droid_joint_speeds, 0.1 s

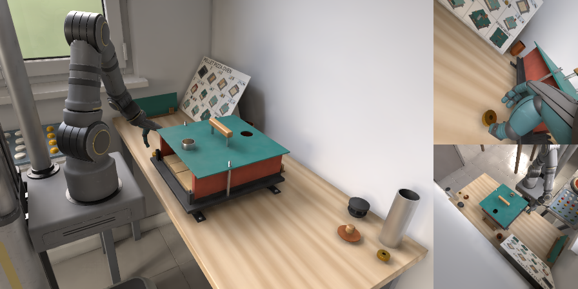R joints -41 12 17 136 -65 45 131, 312 215 53, 0 0 -100, 94 -33 0, 42, tips 13 12 104, 18 67 105, 3 67 105. Torso joints 515. Base. Camera 7 -748 601, 45 75 -48, 87 -50 4

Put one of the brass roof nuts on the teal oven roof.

[0.00, 0.02, 0.02, -0.05, 0.09, 0.07, -0.07, 0.48, 0.000, 0.000, 0.000, 0.000, 0.000, 0.000, 0.000, 0.000, 0.000, 0.000, 0.000, 0.000, 0.00]
